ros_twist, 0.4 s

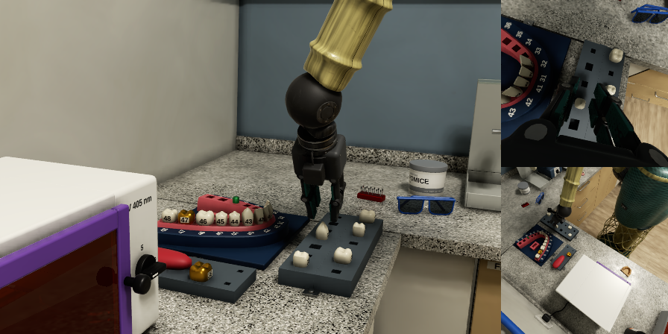R 677 -214 91, 19 -47 -86, -93 -37 0, 29. Base. Camera 117 578 380, 67 -71 -23, -72 -69 2

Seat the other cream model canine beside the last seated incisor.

twist: {linear: {x: 0.000, y: -0.001, z: -0.025}, angular: {x: 0.00, y: 0.00, z: -0.02}}
gripper: {position: 0.029}
cmd_vel: {linear: {x: 0.000, y: 0.000}, angular: {z: 0.000}}
